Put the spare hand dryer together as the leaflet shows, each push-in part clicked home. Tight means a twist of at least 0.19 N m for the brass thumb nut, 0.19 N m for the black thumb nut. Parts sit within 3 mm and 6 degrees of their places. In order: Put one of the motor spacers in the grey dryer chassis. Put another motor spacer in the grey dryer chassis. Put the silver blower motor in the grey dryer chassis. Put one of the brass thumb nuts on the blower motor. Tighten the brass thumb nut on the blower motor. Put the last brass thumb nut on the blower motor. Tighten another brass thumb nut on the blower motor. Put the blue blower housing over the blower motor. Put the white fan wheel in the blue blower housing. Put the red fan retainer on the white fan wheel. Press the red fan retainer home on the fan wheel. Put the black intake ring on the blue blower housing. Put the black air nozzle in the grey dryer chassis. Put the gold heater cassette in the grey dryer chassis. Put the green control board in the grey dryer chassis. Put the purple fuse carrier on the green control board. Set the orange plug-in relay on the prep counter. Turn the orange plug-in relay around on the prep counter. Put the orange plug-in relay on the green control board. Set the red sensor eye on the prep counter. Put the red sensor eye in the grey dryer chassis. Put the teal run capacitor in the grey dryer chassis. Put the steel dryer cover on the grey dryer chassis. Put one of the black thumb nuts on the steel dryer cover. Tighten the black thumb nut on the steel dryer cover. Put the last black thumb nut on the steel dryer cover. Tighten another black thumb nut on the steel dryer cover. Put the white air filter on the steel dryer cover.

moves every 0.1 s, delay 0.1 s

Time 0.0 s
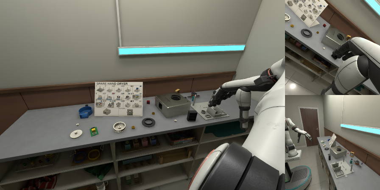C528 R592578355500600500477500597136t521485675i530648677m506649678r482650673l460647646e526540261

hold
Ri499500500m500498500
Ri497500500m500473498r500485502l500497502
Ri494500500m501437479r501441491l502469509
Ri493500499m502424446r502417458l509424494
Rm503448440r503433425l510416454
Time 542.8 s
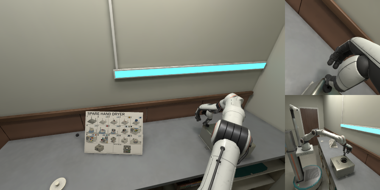C528 R620658436499600502456497590030t522544675i534596678m509596678r486557593l470555584e577584325

R507500501t497492501
R508500500t497491501
R508500498t497489501
R509500497t497488502
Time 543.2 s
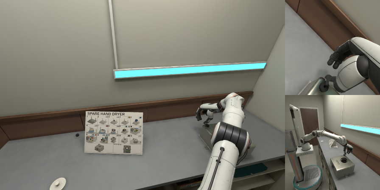C528 R622658437499600503456497590031t521543675i534596678m509596678r486557593l470555584e579587326

R509500495t498487502
R507500493t499486502
R506500492t501486502
R504500491t503487502
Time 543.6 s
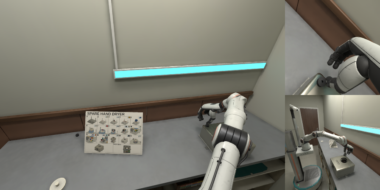C528 R626658436499600503456497590036t516538676i534596678m509596678r486557593l470555584e580589326

R502500491t505491502
R500499491t506496501
R499499491t505500500
R498499492t504503500
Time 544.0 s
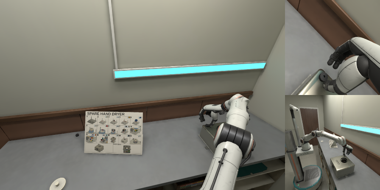C528 R627658432499600503456497590047t520527678i534596678m509596678r486557593l470555584e581586324

R497498492t504505500
R495498493t503507500
R494498493t502507499
R493499494t502507499
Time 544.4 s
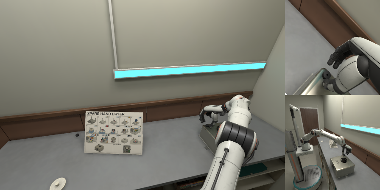C528 R626658430499600503456497590044t522530678i534596678m509596678r486557593l470555584e580583322

Rt502508499
Rt502508499
Rt502508499
Rt502509498
R497498500t502509498
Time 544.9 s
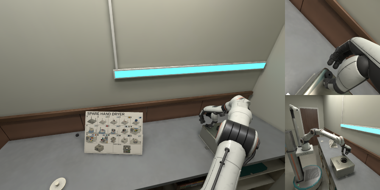C528 R625658429499600503456497590041t522533677i534596678m509596678r486557593l470555584e579581321

R494498500t502510498
R491498499
R489498500t502511498
R490498502
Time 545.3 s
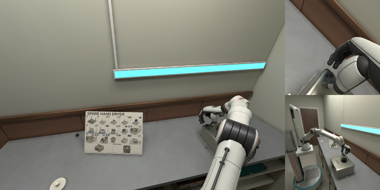C528 R624658428499600503456497590041t522534677i534596678m509596678r486557593l470555584e578579321

R491498504t501512498
R492498505
R493498506t498512498
R495498506t496510498
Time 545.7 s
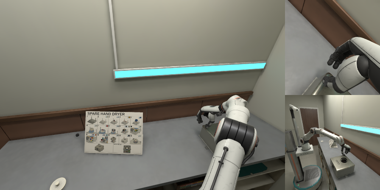C528 R620658429499600503457497590036t526539677i534596678m509596678r486557593l470555584e576578321

R496499506t495506498
R497499506t494502499
R500499507t494499500
R501499506t495496501
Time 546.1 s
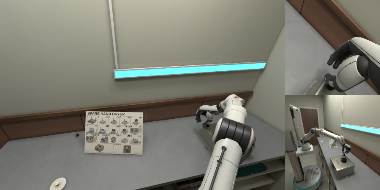C528 R619658432499600502457497590029t523546675i534596678m509596678r486557593l470555584e576579322

R503499506t495495501
R504499505t495493501
R505499504t496492501
R506499503t497491501
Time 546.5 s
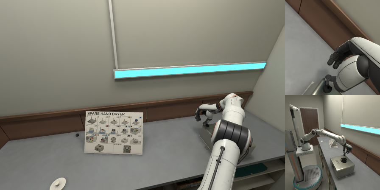C528 R620658435499600503457497590031t521544675i534596678m509596678r486557593l470555584e577583324

R508500501t497491501
R509500499t497490501
R509500498t497489502
R509500497t498488502
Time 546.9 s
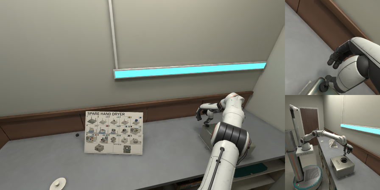C528 R622658437499600503456497590032t520543675i534596678m509596678r486557593l470555584e579587326

R509500495t498487502
R508500493t500486502
R506500492t502486502
R504500491t504487502
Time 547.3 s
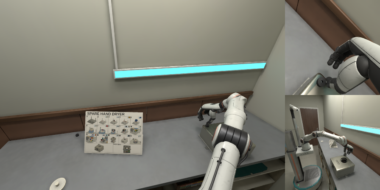C528 R626658436499600503456497590038t516537676i534596678m509596678r486557593l470555584e580589326

R502500491t505491502
R501499491t506496501
R499499491t506501500
R498499492t504505500
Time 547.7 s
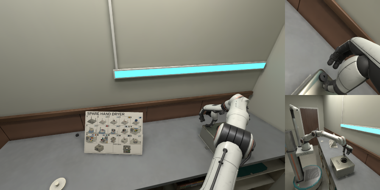C528 R627658432499600503456497590048t521527678i534596678m509596678r486557593l470555584e581586324

R497498492t503506500
R496498493t503507500
R494498494t502508499
R493499495t502508499
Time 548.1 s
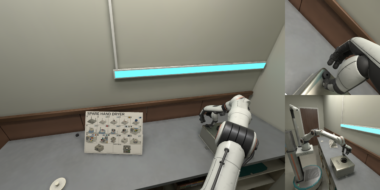C528 R626658430499600503456497590043t521531678i534596678m509596678r486557593l470555584e579582322

Rt502508499
R496498499t503509498
R497499499
Rt503510498
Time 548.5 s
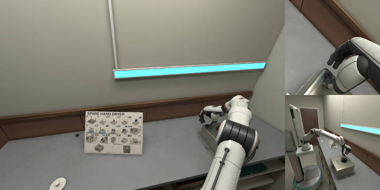C528 R625658429499600503456497590042t521533677i534596678m509596678r486557593l470555584e579581321

hold
Rt502510498
R494498500t502511498
R491498500
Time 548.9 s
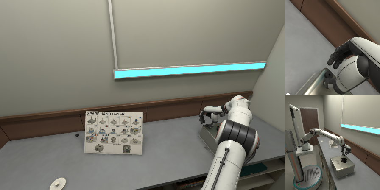C528 R625658428499600503456497590040t521534677i534596678m509596678r486557593l470555584e578580321

R490497501t503511498
R490498502t503512498
R490498504t501513498
R492498504t499513498
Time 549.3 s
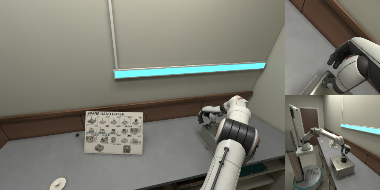C528 R622658429499600503456497590039t525535677i534596678m509596678r486557593l470555584e577578321

R494498505t497511498
R495498506t496507498
R496498507t495503499
R498499506t494500499
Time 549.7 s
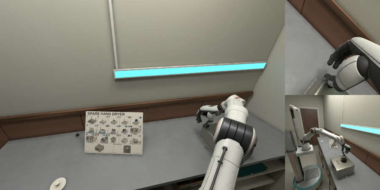C528 R619658431499600503457497590028t525546675i534596678m509596678r486557593l470555584e576578321

R500499506t495497500
R501499506t495495501
R502498505t495493501
R504499505t495493501
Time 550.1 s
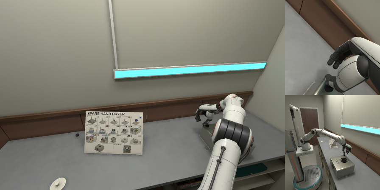C528 R619658434499600502457497590031t522544675i534596678m509596678r486557593l470555584e577582324

R506499504t496492501
R507499502t496492501
R508499501t496491502
R508500500t496490502
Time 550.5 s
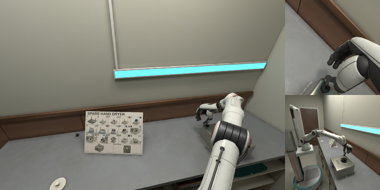C528 R621658436499600503456497590032t521542675i534596678m509596678r486557593l470555584e578585325

R509500498t497489502
R510500496
R510500494t498487502
R508500493t499486502
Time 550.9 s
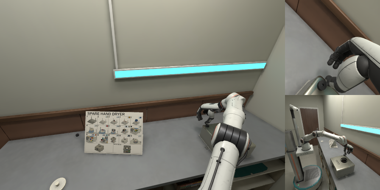C528 R624658437499600503456497590033t518542676i534596678m509596678r486557593l470555584e580589326

R505500492t502486502
R504500492t504489501
R502500492t506493501
R501499491t506497501
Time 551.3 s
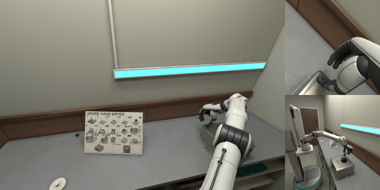C528 R627658434499600503456497590046t517528677i534596678m509596678r486557593l470555584e581588325

R499499491t506501500
R498499491t505504500
R497498492t504506500
R496498493t503507499
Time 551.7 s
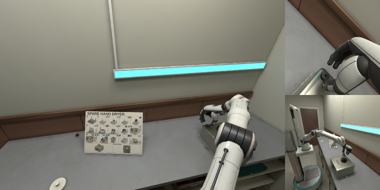C528 R627658431499600503456497590046t522528678i534596678m509596678r486557593l470555584e580585323

R494498494t502508499
R493499494t502508499
Rt502508499
R496498499t502509499
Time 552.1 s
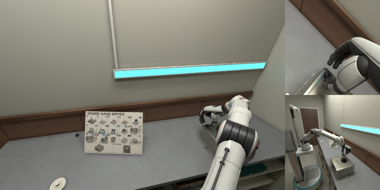C528 R625658429499600503456497590042t522532677i534596678m509596678r486557593l470555584e579581321

Rt502509499
hold
Rt502510498
R495499500t502510498
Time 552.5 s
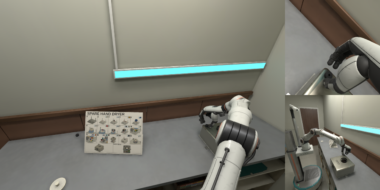C528 R625658429499600503456497590041t521533677i534596678m509596678r486557593l470555584e579580321

R492499499t502511498
R489498500t503511498
R489498502t502512498
R490498504
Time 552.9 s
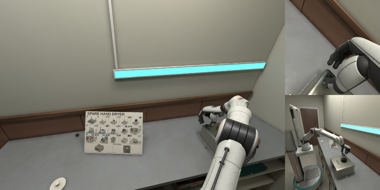C528 R623658428499600503456497590040t523534677i534596678m509596678r486557593l470555584e577578321

R492498505t500512497
R494498506t498511497
R495498506t496508498
R497499506t495504499
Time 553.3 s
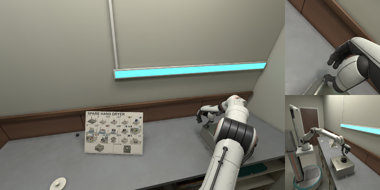C528 R620658431499600503457497590030t526544675i534596678m509596678r486557593l470555584e576578321

R498499506t495501500
R499499506t495497501
R501498506t495496501
R503499506t494495501
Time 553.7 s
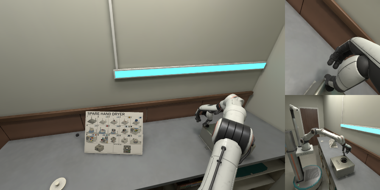C528 R619658433498600502457497590031t524544676i534596678m509596678r486557593l470555584e576581323

R505499505t494495500
R506499504t494494501
R506499503t496493501
R507499501t496492501
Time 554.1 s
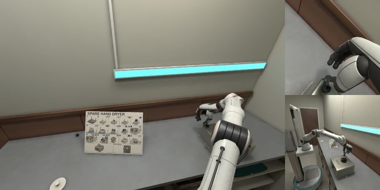C528 R620658436498600503457497590032t521542676i534596678m509596678r486557593l470555584e577584325

R508500500t497491501
R509500498t497490501
R510500497t498489502
R510500495t498488502
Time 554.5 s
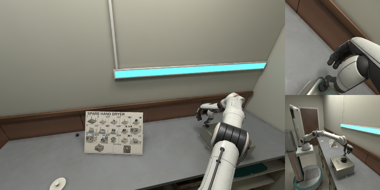C528 R623658437499600503456497590032t520543675i534596678m509596678r486557593l470555584e579588326

R508499493t499486502
R506499492t502487502
R504500492t504488502
R502500491t505492501
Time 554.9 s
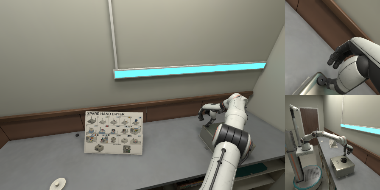C528 R626658435499600503456497590041t516533677i534596678m509596678r486557593l470555584e581589326

R501499491t506496501
R500499491t507499500
R498499491t506502500
R497498492t504505500
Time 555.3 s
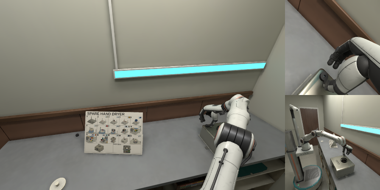C528 R627658432499600503456497590047t521528677i534596678m509596678r486557593l470555584e581586324

R495498493t503506500
R494499494t503507499
R493499494t502508499
Rt502509499
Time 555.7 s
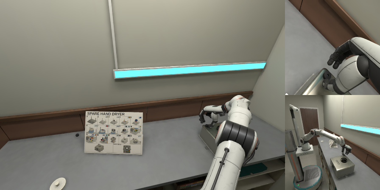C528 R626658429499600503456497590043t522531677i534596678m509596678r486557593l470555584e579582322

Rt502509499
Rt502509499
hold
Rt501510498
R494498500
R492498499t501511498
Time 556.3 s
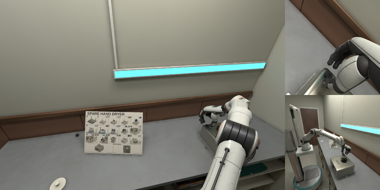C528 R625658429499600503456497590041t522533677i534596678m509596678r486557593l470555584e579580321

R490498500
R490498502t501511498
R490498504t501512498
R492498505
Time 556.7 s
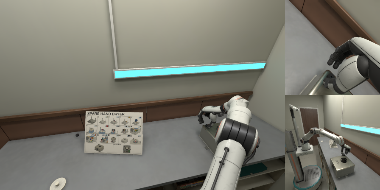C528 R622658428499600503457497590041t523534677i534596678m509596678r486557593l470555584e577578321

R493498506t498513497
R495498506
R497499506t496505498
R498500506t496500500
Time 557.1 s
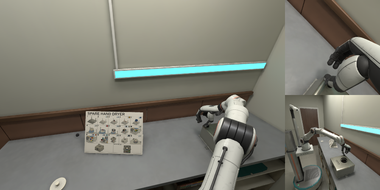C528 R619658431499600503457497590029t525545675i534596678m509596678r486557593l470555584e576578322

R499499507t495498500
R501499507t495497501
R503499506t495496501
R504499505t495495501
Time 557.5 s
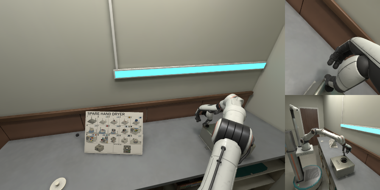C528 R619658434499600502457497590030t523544675i534596678m509596678r486557593l470555584e576581323

R505499504t495494501
R506499503t496494501
R507499501t497493501
R508499500t497492501
